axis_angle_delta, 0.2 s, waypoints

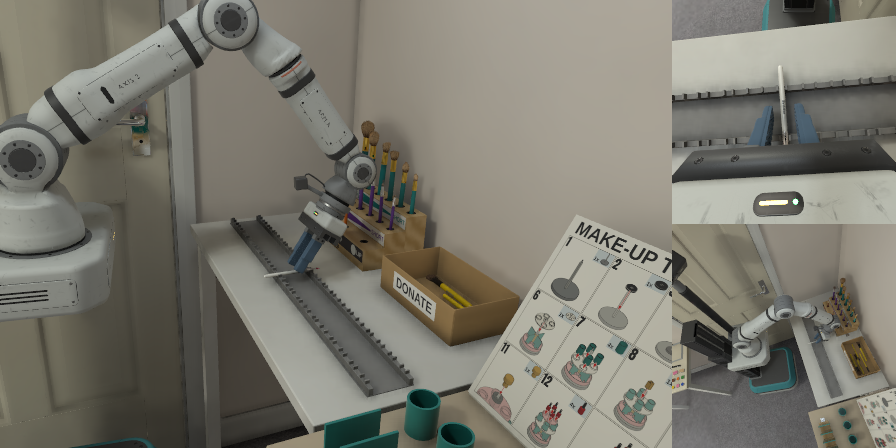R 525 -16 36, -54 -8 -84, -13 99 -1, 26. Camera 259 -1057 522, 29 89 -35, 95 -30 4

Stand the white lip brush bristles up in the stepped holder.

position: 0.0 0.0 -1.2; rotation: 0.08 -1.00 0.05 0.2
